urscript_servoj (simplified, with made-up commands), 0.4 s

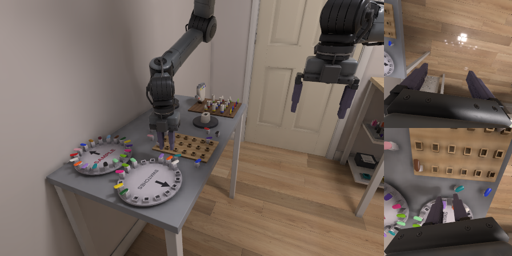R joints -27 11 10 96 -37 -66 15, 232 -328 72, 0 0 -100, -27 96 0, 26. L joints -3 32 -66 130 45 -103 25, 203 100 265, 0 0 -100, 0 100 0, 94. Torso joints 742. Base. Camera 772 13 477, -81 -36 -47, -40 92 -2
right: servoj([-0.4720, 0.1962, 0.1663, 1.6701, -0.6380, -1.1465, 0.2561])
right: rq_move(184)
left: servoj([-0.0568, 0.5508, -1.1514, 2.2655, 0.7898, -1.7999, 0.4349])
left: rq_move(0)
set_torso([0.742])
set_base([0.000, 0.000, 0.0000])

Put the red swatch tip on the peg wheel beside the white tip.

right: servoj([-0.7490, 0.4635, -0.1294, 1.8214, -0.4185, -0.9492, -0.0031])
left: servoj([-0.0562, 0.5511, -1.1520, 2.2654, 0.7895, -1.7997, 0.4358])
set_base([0.000, 0.000, -0.0001])
